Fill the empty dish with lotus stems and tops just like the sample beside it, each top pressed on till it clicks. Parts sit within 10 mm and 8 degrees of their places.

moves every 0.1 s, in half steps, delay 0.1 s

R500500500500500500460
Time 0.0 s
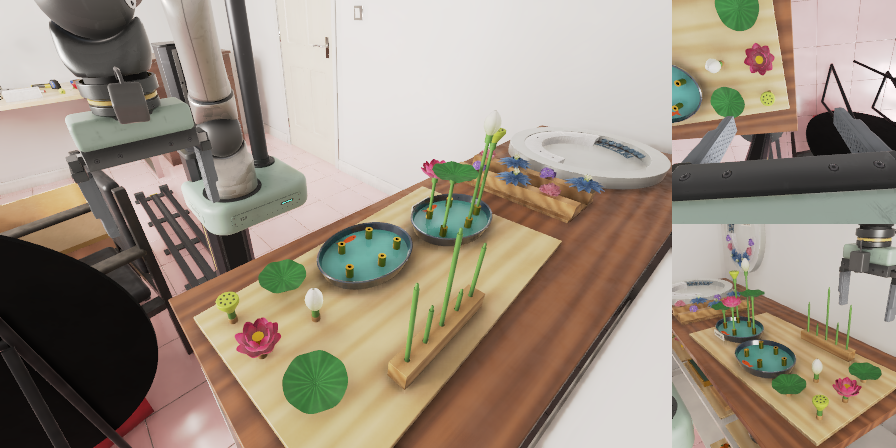C534 R443554339500600500422500437110e430481428

R506482500500500500460
R518454501500500500460
R544442503500500500462
R572450505
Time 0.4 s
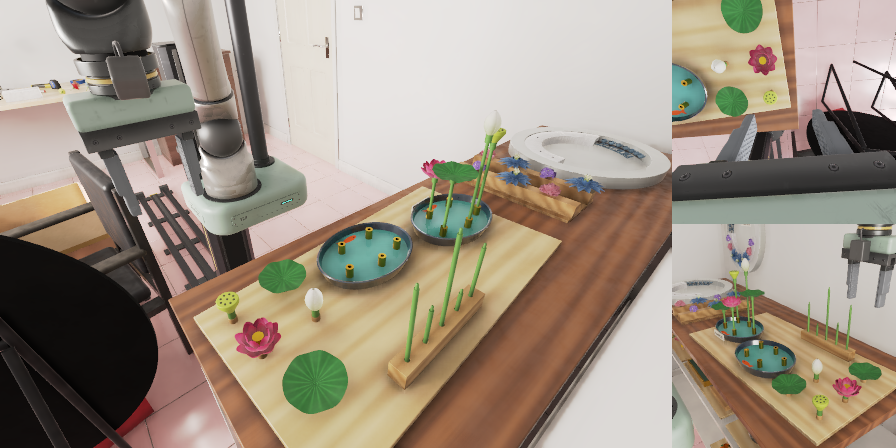C534 R445547340500600500422500437048e430481428

R592468506
R600484507
R604494507
R604494507
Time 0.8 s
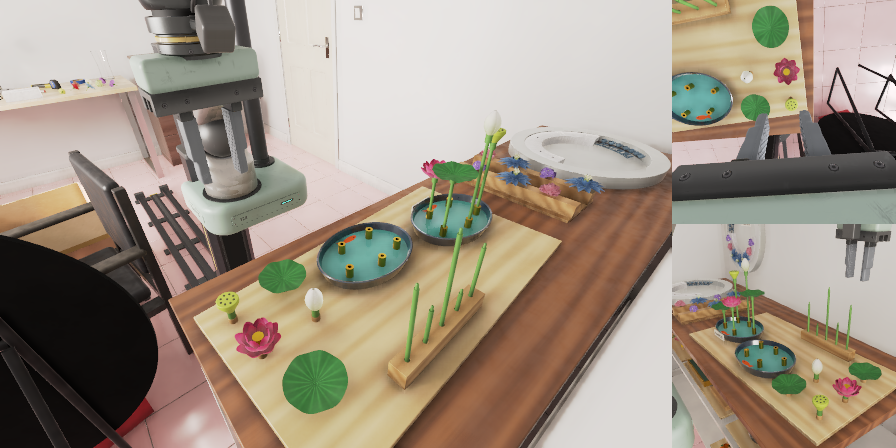C534 R468541342500600500422500437034e437483426

R604494507
R602494507
R602496507
R604496507
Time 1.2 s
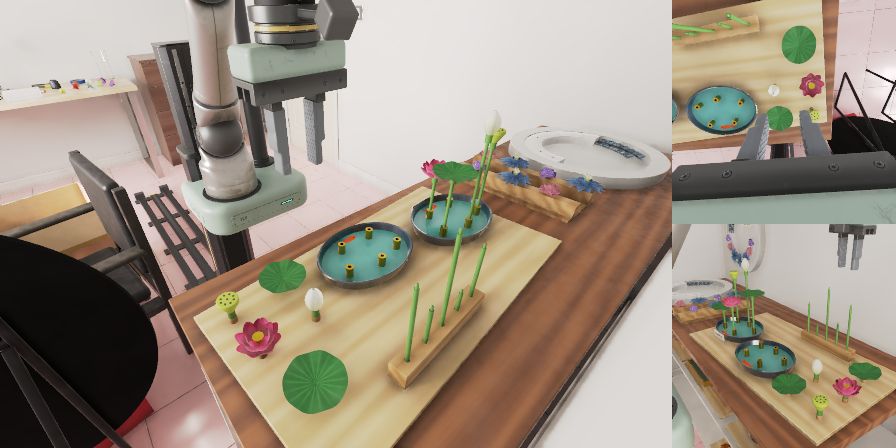C534 R488540343500600500422500437034e444486423

R602498507
R602504507
R602512507
R602520509
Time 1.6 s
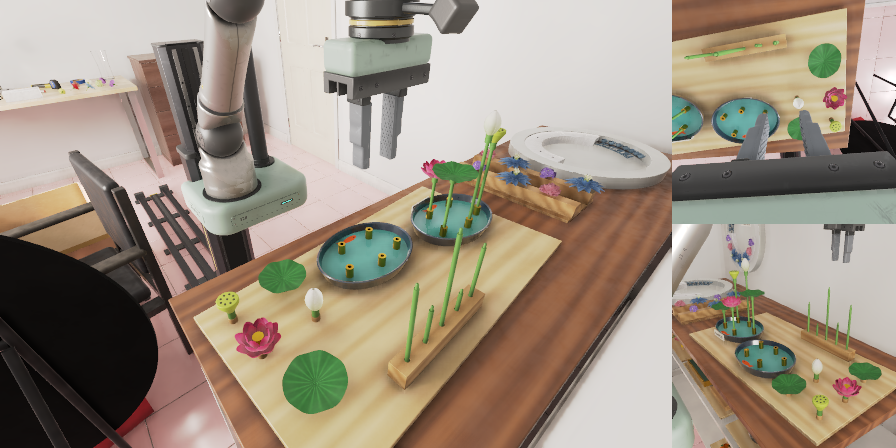C534 R511540345500600500422500437034e456494417

R596534509
R590548506
R576564503
R560578504
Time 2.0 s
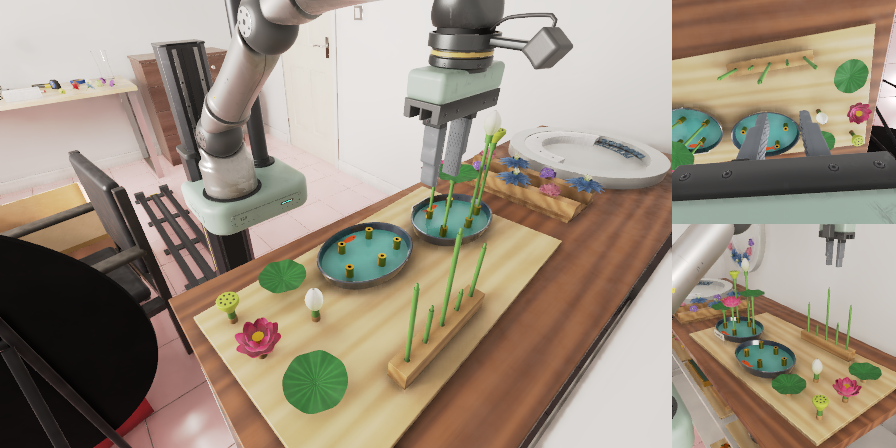C534 R531548347500600500422500437034e469506412

R542590503
R526596502
R514588501
R506572500
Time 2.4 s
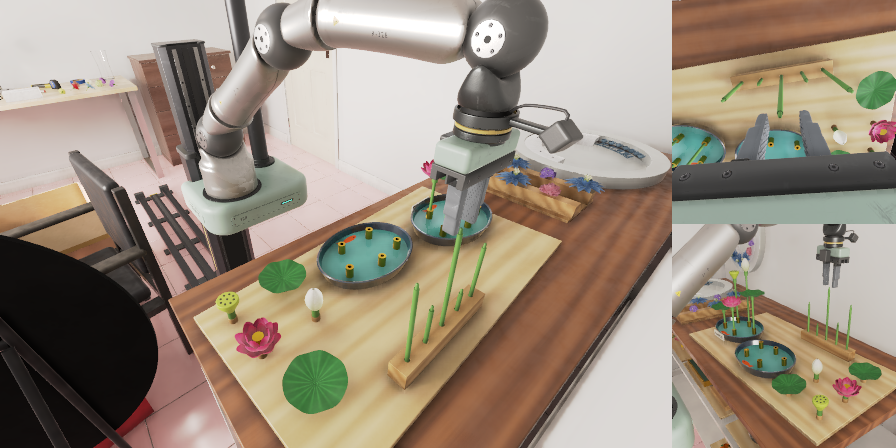C534 R540568348500600500422500437034e475512411

R500548500
R498520500
hold
hold
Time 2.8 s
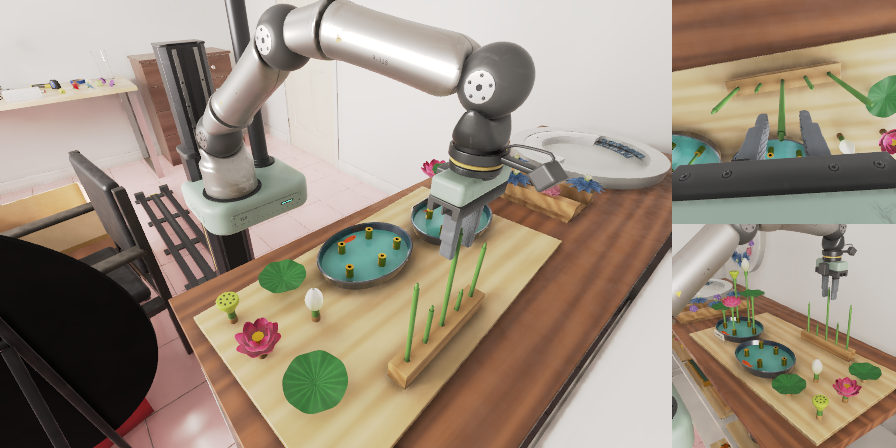C534 R540577348500600500422500437034e475512411

R500500500500500500466
hold
hold
hold
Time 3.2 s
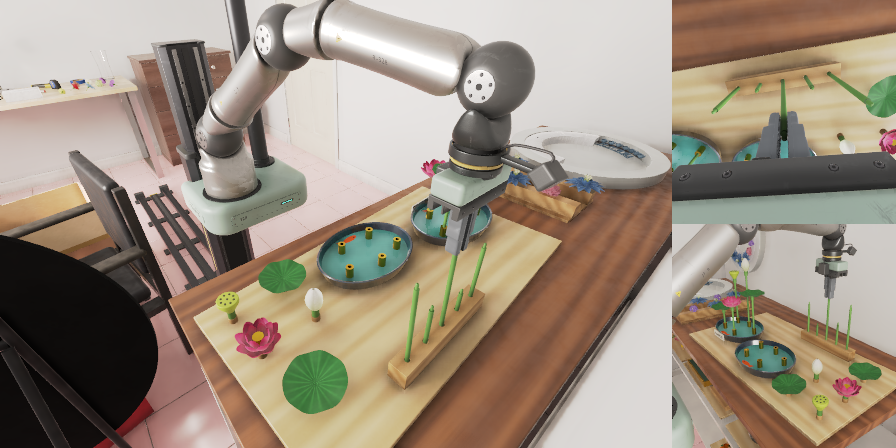C534 R540577348500600500422500437007e475512411

hold
R500482500
R500452500
R498426504
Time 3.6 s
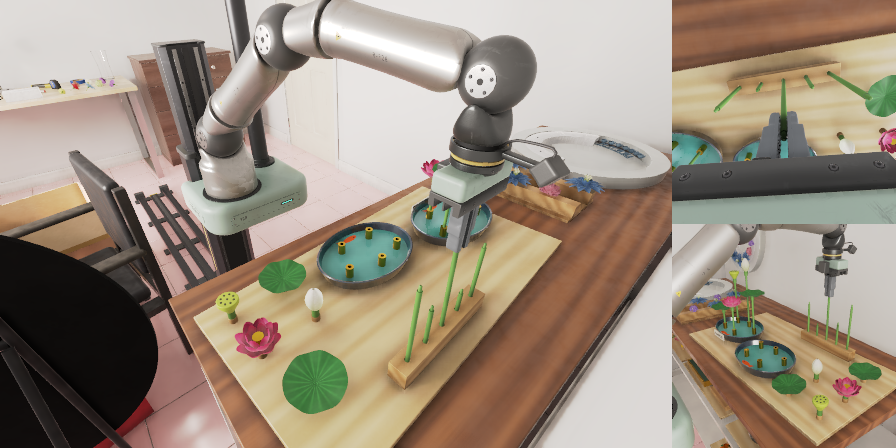C534 R540574348500600501422500437007e475512411

R493414510
R486428535
R473460568
R464488590
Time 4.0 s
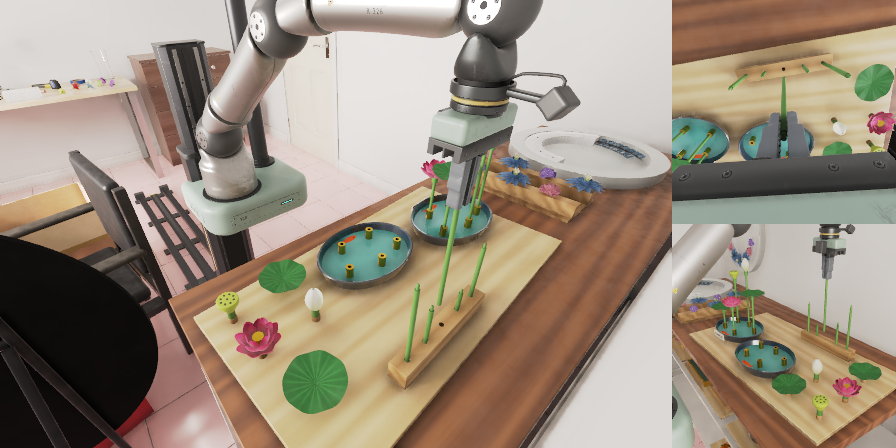C534 R538558354500600500422500437007e473507414

R459502593
R459508593
R461510594
R461512592
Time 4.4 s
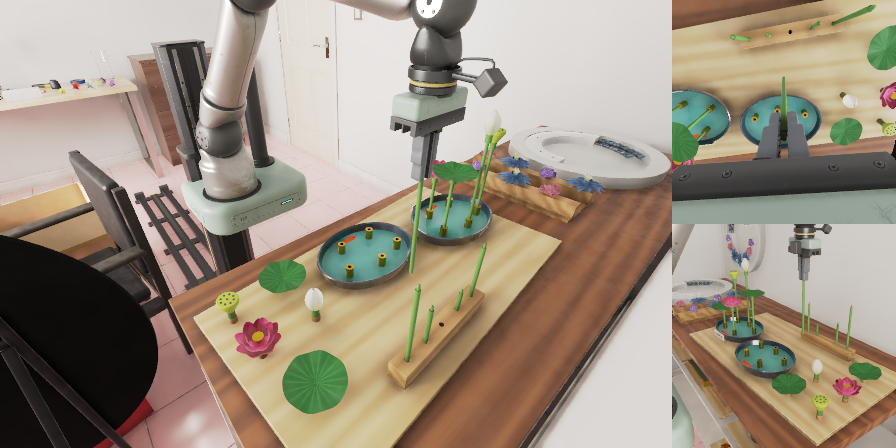C534 R527559376500600500422500437007e458487433

R461514592
R466518578
R476526558
R486522531
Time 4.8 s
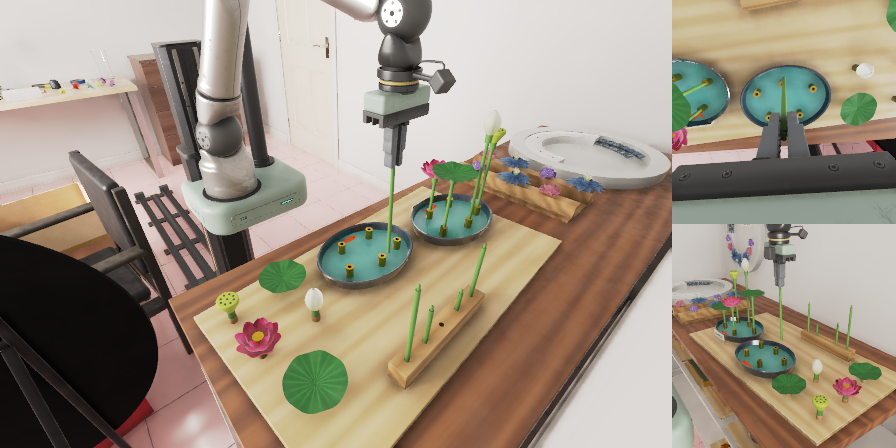C534 R521562392500600500422500437007e450481442

R495510512
hold
hold
hold
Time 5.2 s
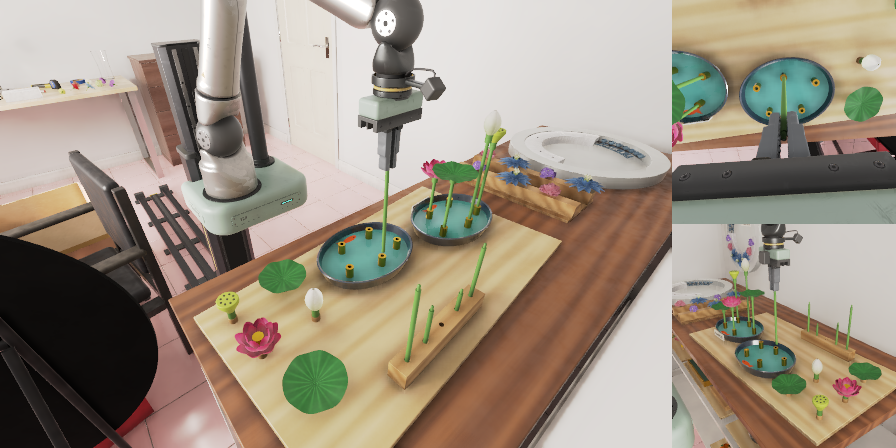C534 R519565395500600500422500437007e448480444

R502502500502500502500
R502506498504500502500
R502512498
R500514500
R500518502
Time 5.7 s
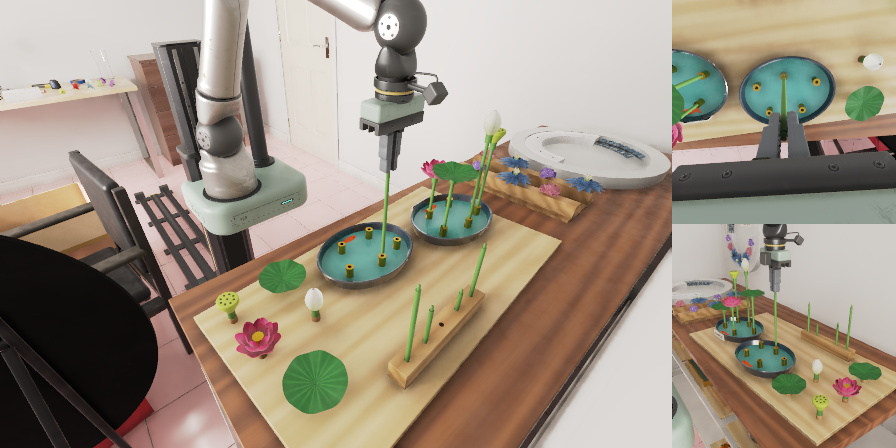C534 R520567395499600502422500437007e449481442

R500522500
R500524500
R500524500
R502520500
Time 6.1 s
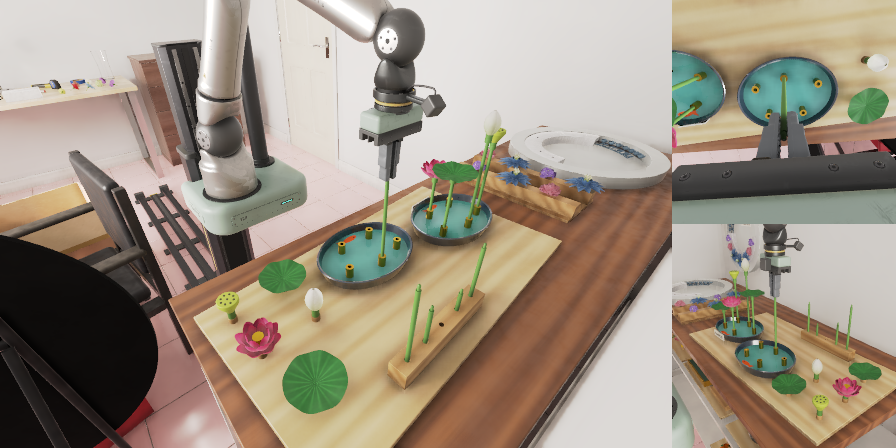C534 R520571395499600502422500437007e450482442

R500516500
R500508500
hold
hold
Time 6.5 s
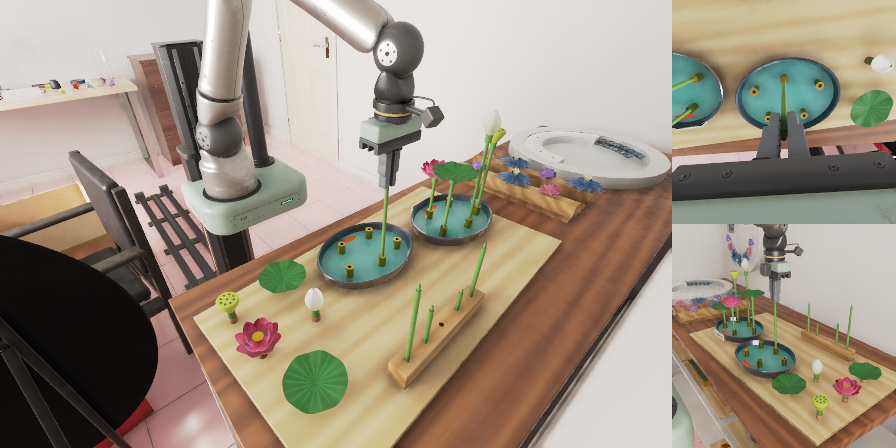C534 R520574395499600502422500437007e451482441

R500500500500500500527
hold
hold
hold
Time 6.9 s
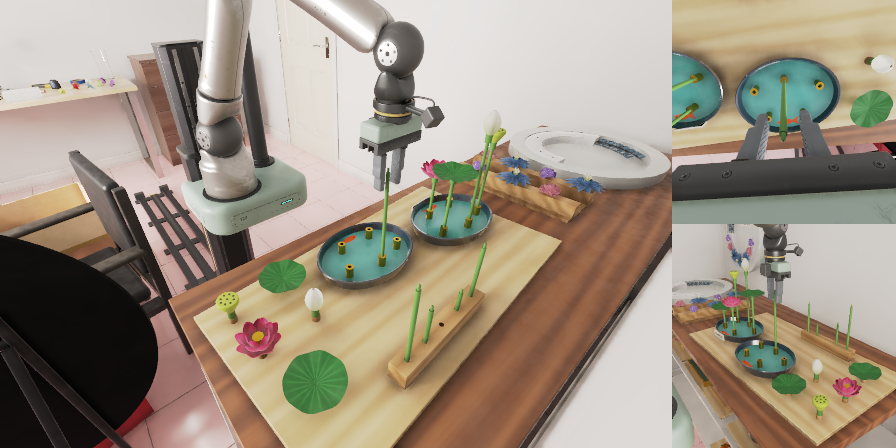C534 R520574395499600502422500437034e451482441

R500486500
R500458498498500498500
R505436486496502498500
R514428467498506498500
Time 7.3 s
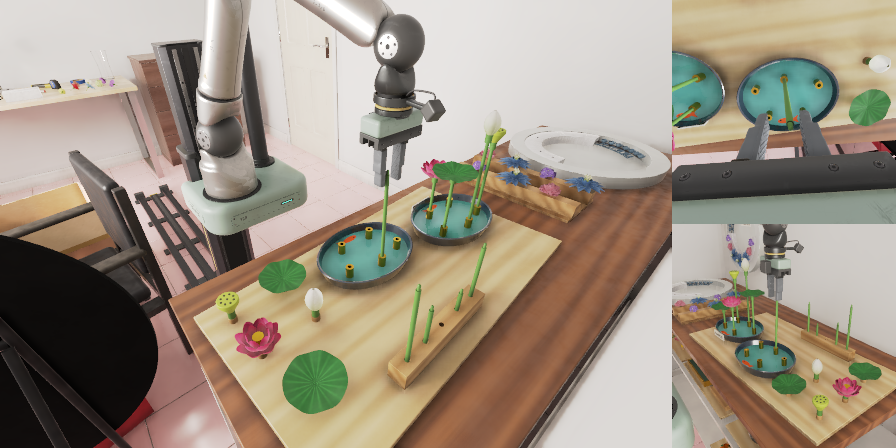C534 R520570394499600501422500437034e450481442

R526446442500510500500
R534476418500514500500
R537500402500514500500
R533510396500514500500
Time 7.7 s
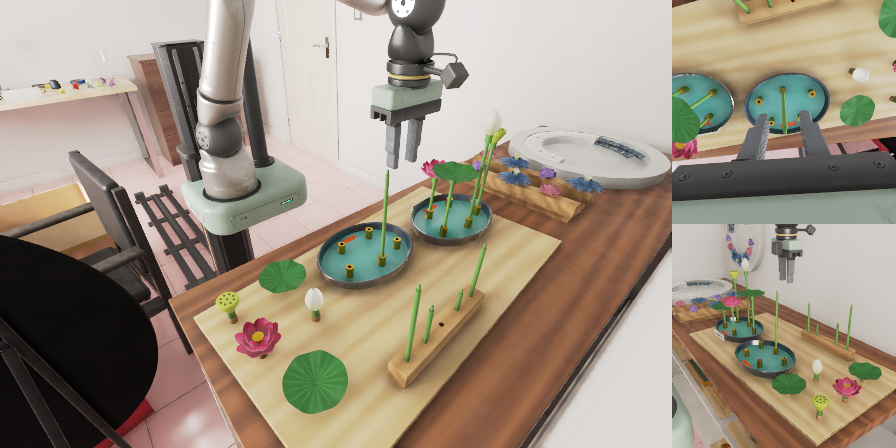C534 R525559383500600500418500443034e454484437

R523510395500514500500
R509510394500514500500
R493512393498514500500
R479514396498514500500
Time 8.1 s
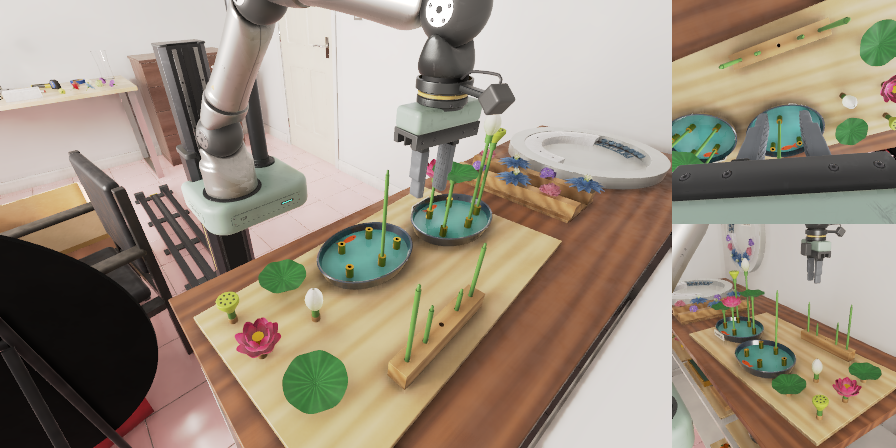C534 R531560360500600501412500452034e466497422

R471524402500514500500
R468540408500514500500
R475562426498514500500
R483584451498514500500
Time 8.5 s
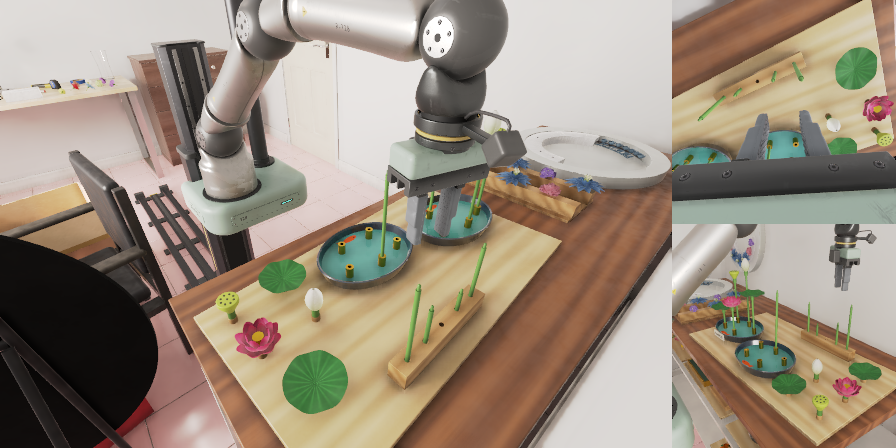C534 R525566338499600501408500462034e469509408

R490588473500510498500
R495580488500506498500
R498552498
R502524502
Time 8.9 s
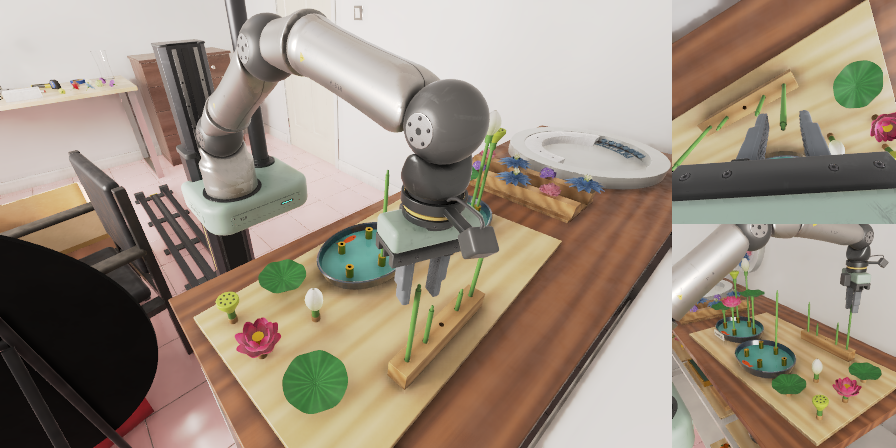C534 R523584330500600501405501469034e470515403

hold
hold
hold
hold
R500500500500500500466
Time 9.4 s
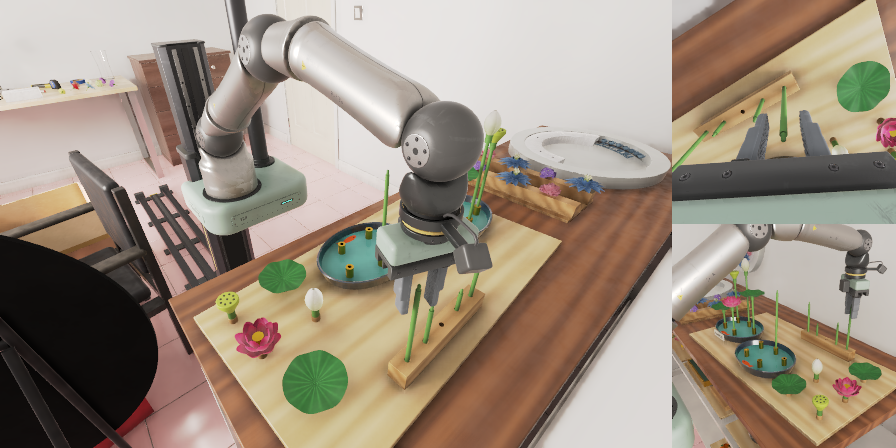C534 R523587331500600500405500469034e470515403

hold
hold
hold
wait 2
R500482500
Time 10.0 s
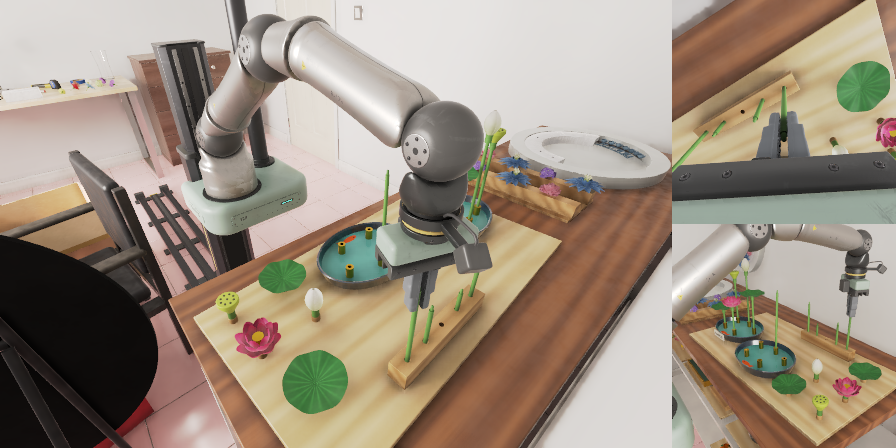C534 R523587331500600500405500469007e470515403

R500454500
R500426502
R500406504
R502408524
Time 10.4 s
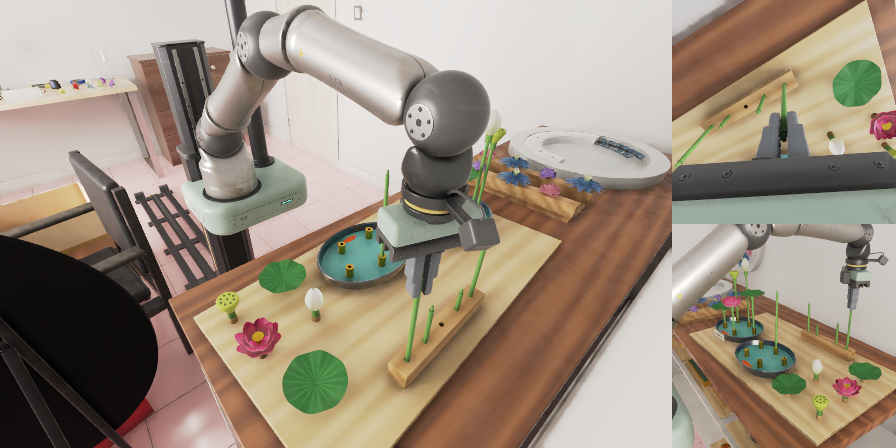C534 R523578331500600500405501469007e469514403

R506428559
R510456585
R511480597
R511496603
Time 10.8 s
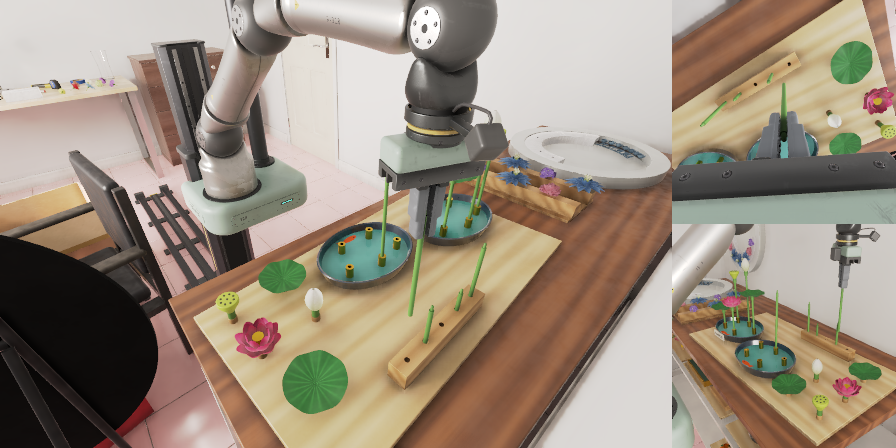C534 R524562342501600500405501469007e467504412

R513502605
R513502605
R513502603
R511500605
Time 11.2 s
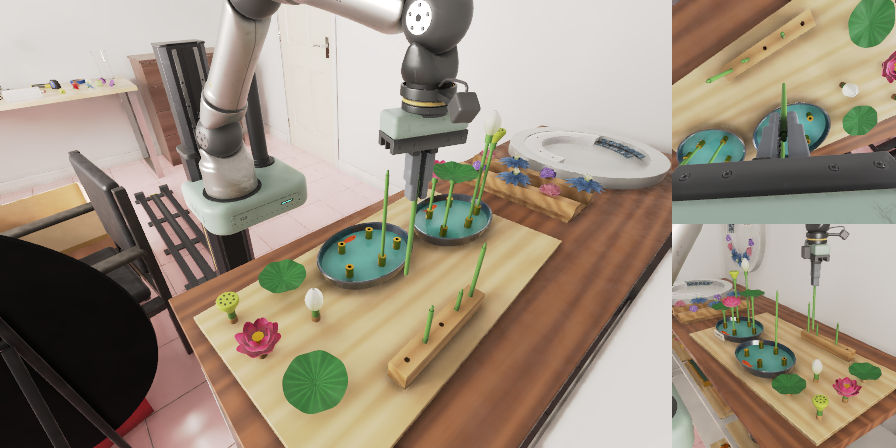C534 R527562368500600500405500469007e460489431

R511502605
R511502603
R513502603
R513514601
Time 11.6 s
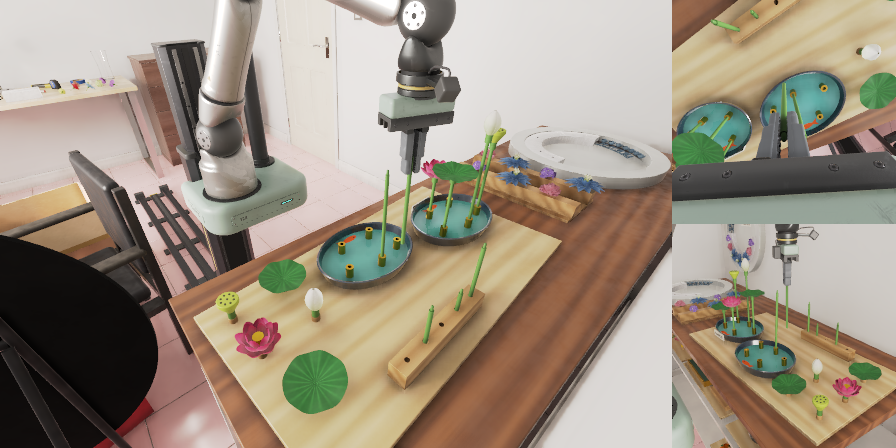C534 R528562388500600500405500469007e456485440

R512532593
R507548571
R503556538
R501548514
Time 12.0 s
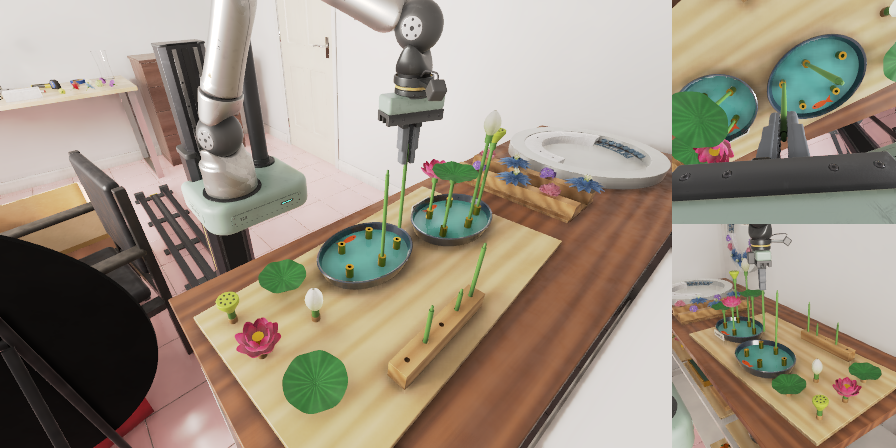C534 R530569408500600500405500469007e453482447

R502524504
hold
hold
hold
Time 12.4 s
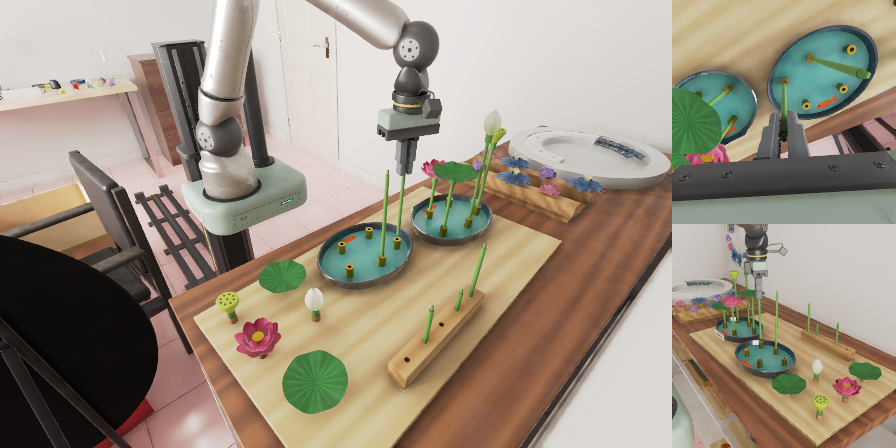C534 R531575410500600500405500469007e455482446

R498506498500500502500
R498514498
R500520500
R500522500
R500524500
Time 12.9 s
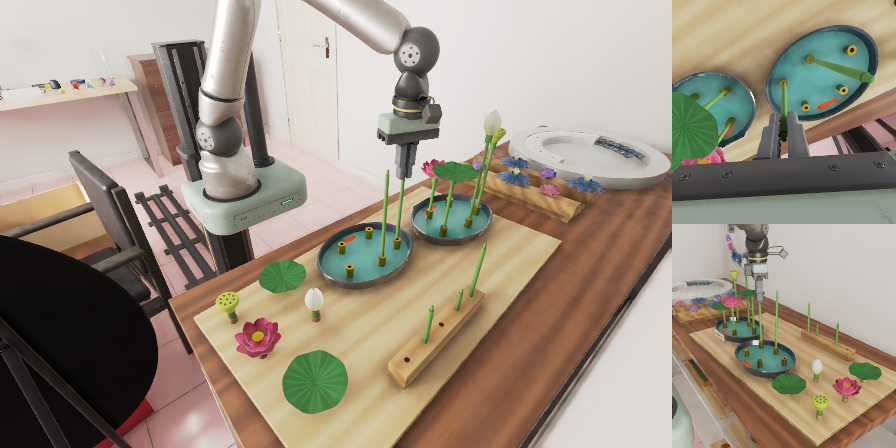C534 R530578409499600500405500469007e456483446

R500526500
R500524500
R500520500
R500510500
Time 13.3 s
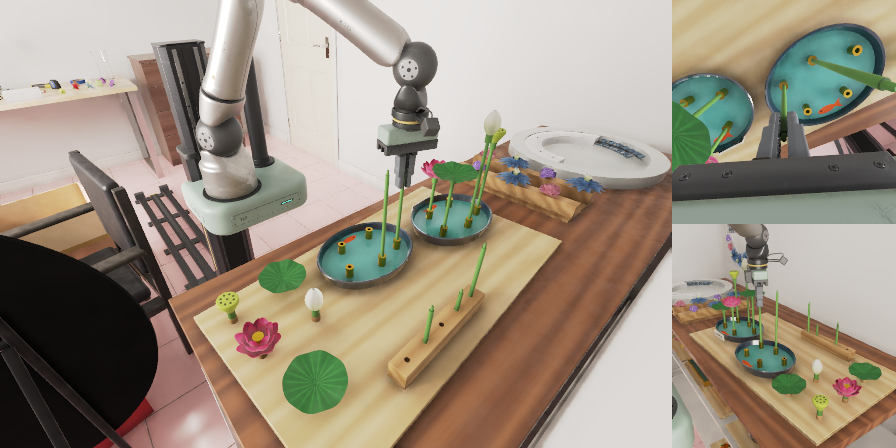C534 R530583409500600500405500469007e458484445

hold
R500500500
hold
R500500500500500500527
hold
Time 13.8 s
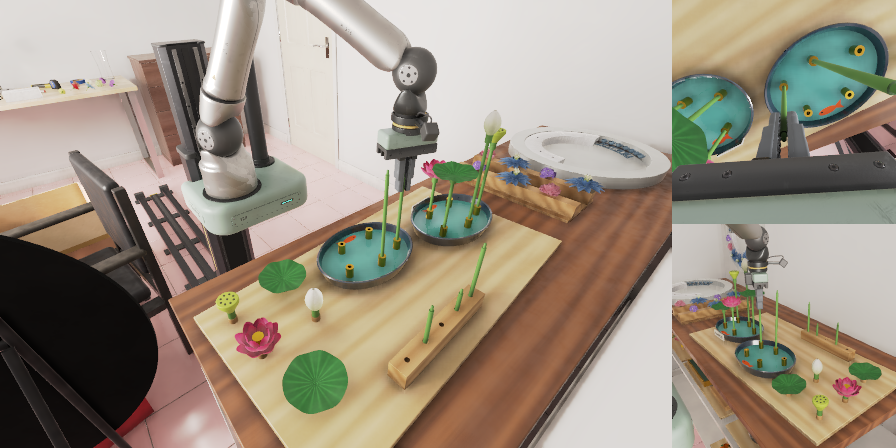C534 R530584410500600500405500469007e458484445

hold
hold
R500496500
R500474500
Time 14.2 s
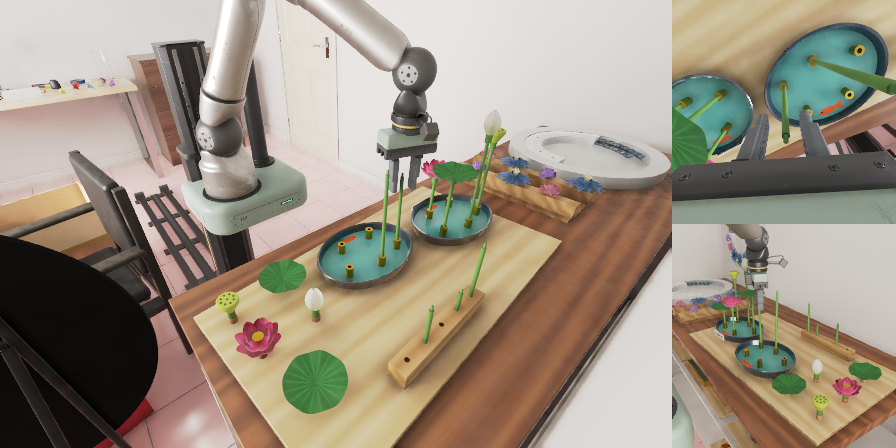C534 R530584410500600500405500469034e458484445

R502448496
R509432483
R523430463
R538458441
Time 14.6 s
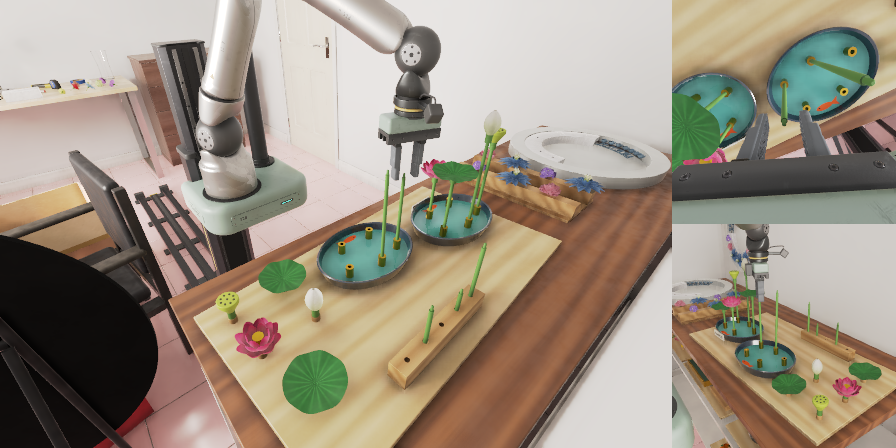C534 R531575408500600500405500469034e456483446

R549494423
R554518414
R552526413
R552528415
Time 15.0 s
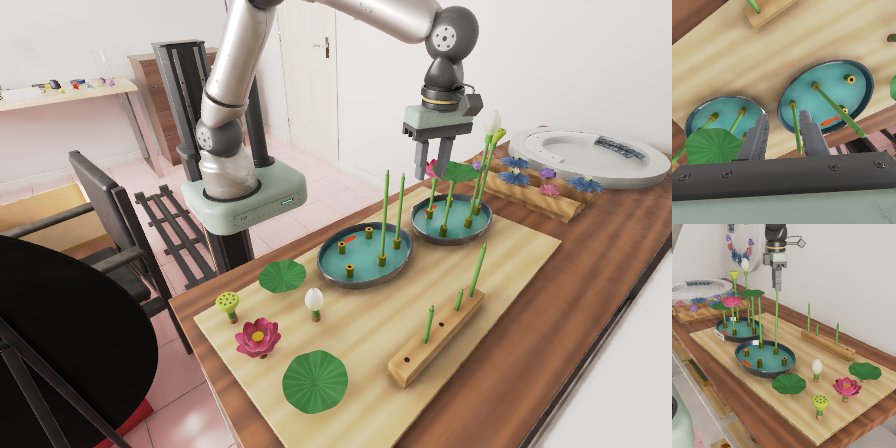C534 R541571393499600500405499469034e466490437

R552528417
R552534419
R548544423
R538562439
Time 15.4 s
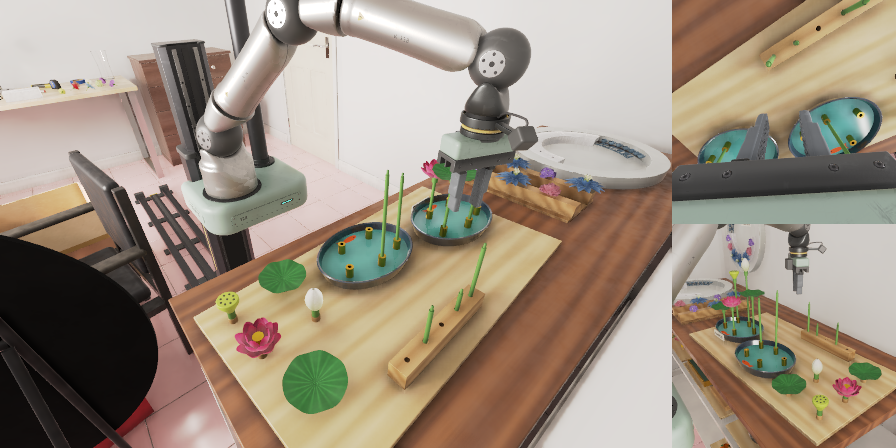C534 R553577374499600501405499469034e479506425

R527578458498500498500
R514576479
R504562494
R500536500
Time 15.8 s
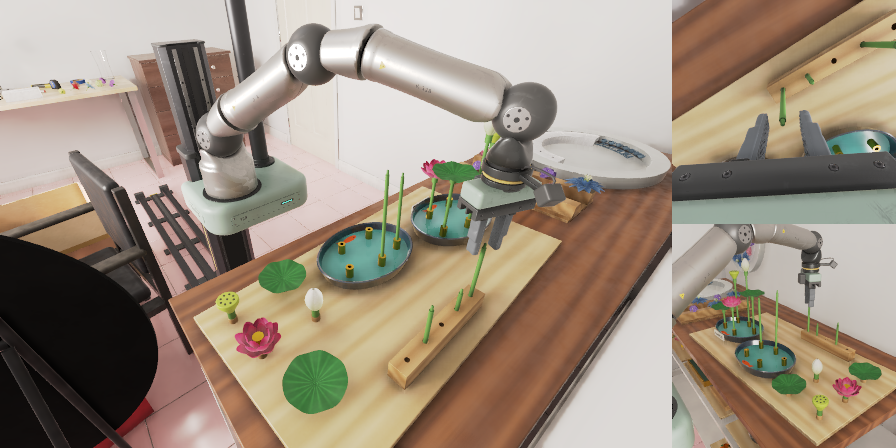C534 R559592365500600500405500469034e487520417

hold
hold
hold
R502500500500500500466
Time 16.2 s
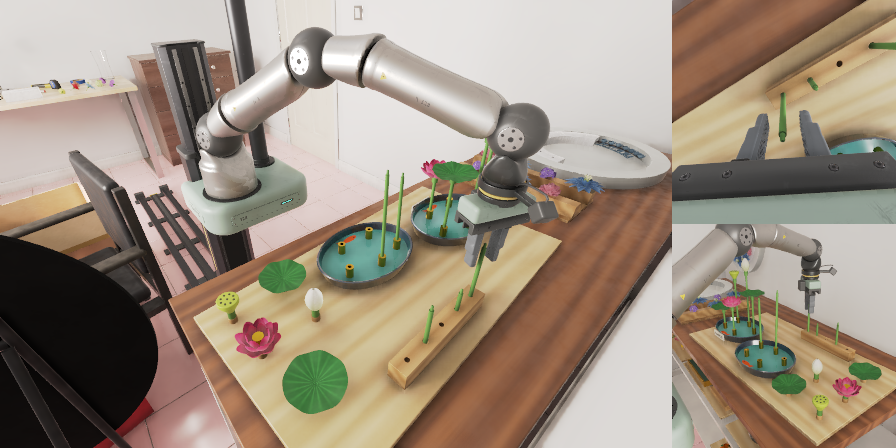C534 R559597365500600500405500469034e487521417

hold
R500500500
hold
R500494500
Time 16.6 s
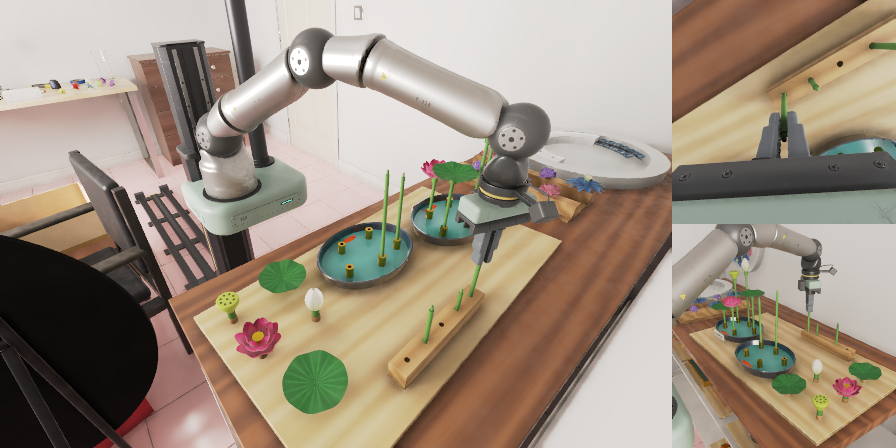C534 R559597365500600500405500469007e487521417

R500470500
R498440500
R492420503
R479414509
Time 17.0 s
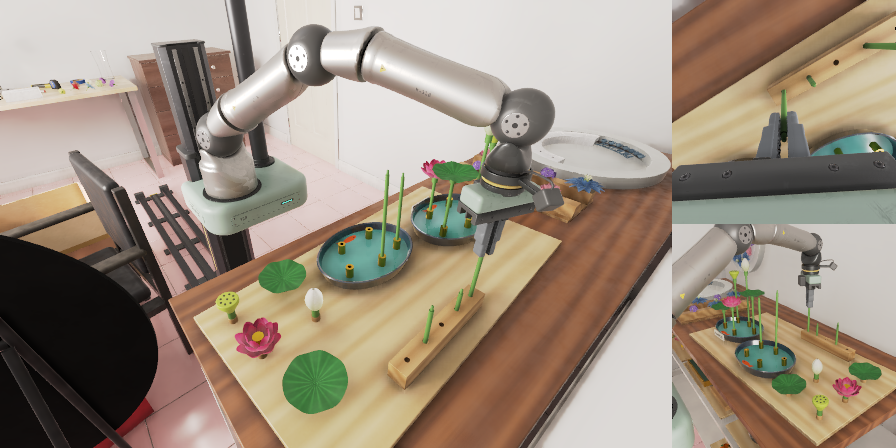C534 R559590365500600500405500469007e486519417

R449436518
R420468530
R405488535e433410547
R403498537
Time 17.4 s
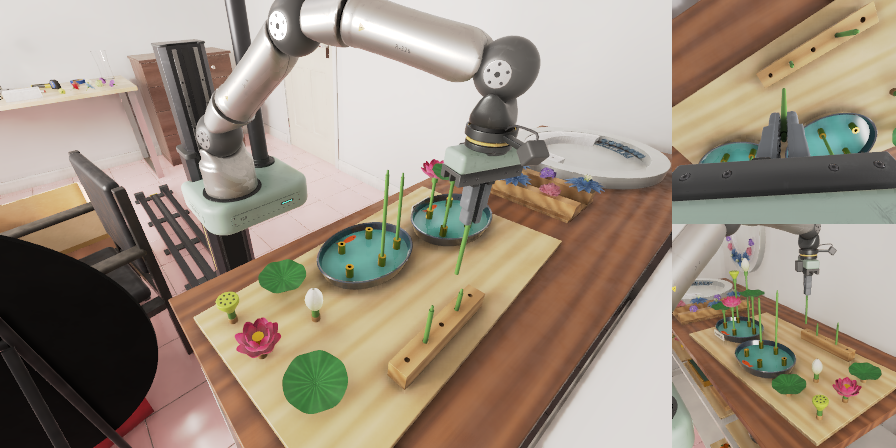C534 R549577369500600500405500469007e477505423

R403504537
R403504537
R403502535
R403502535
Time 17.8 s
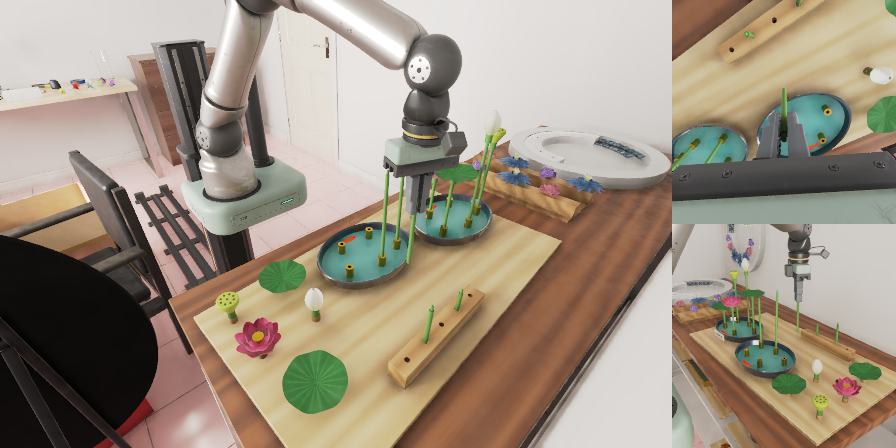C534 R527577376501600500405500469007e462489432

R405508535
R413518534
R436532526
R461540515
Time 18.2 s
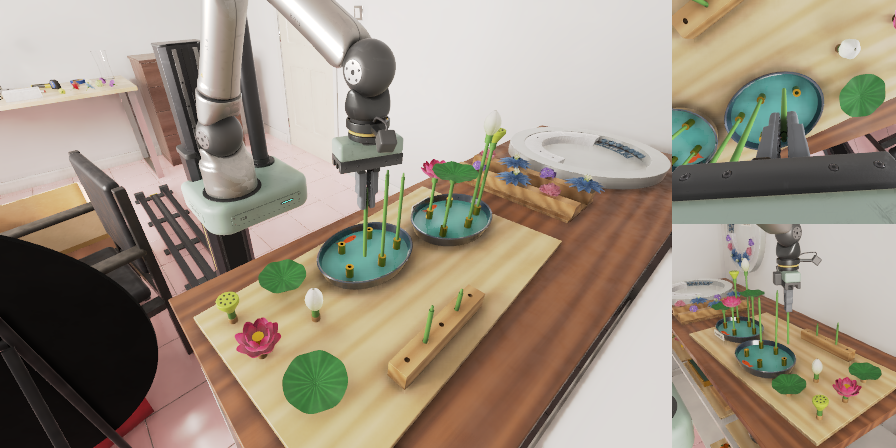C534 R507579384500600500405500469007e448481440

R484528505
R496510502
hold
hold
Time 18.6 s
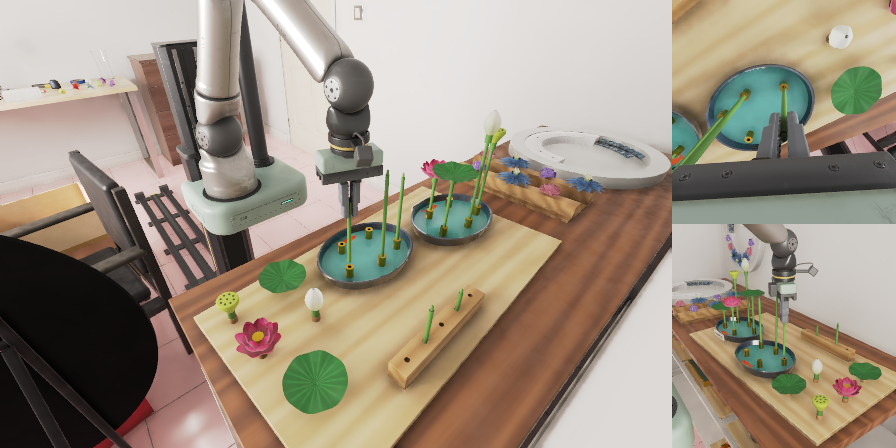C534 R501585386500600500405500469007e446480441

R500508500
R500514500
R502518500
R502522500
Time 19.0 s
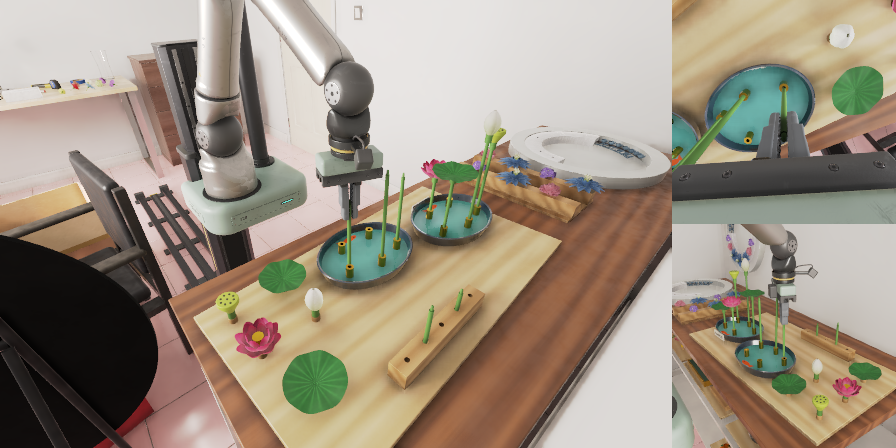C534 R501586386500600500405500469007e447481440

R500526500
R500528500
R500524500
R500518500
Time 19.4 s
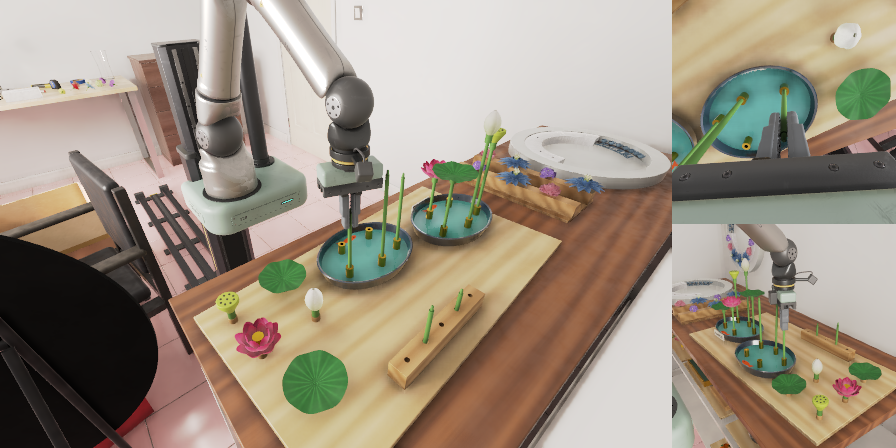C534 R501592386500600500405500469007e449482438

R500510500
hold
hold
R500500500500500500527
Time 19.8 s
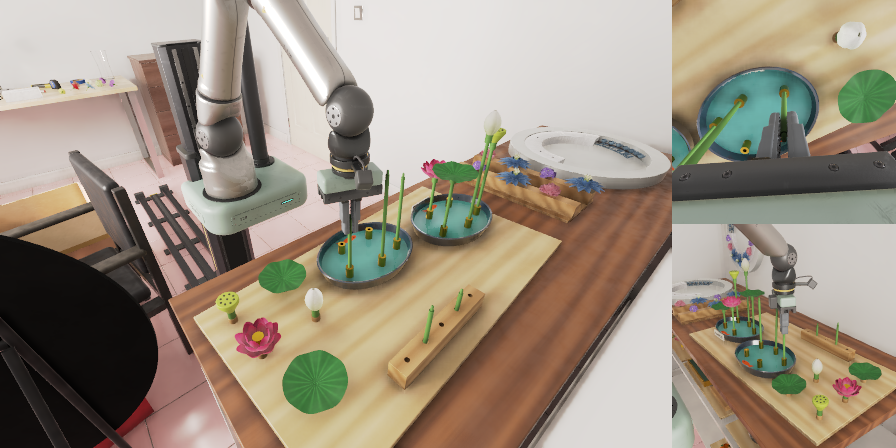C534 R501594386500600500405500469007e450482438

hold
hold
hold
R500496500
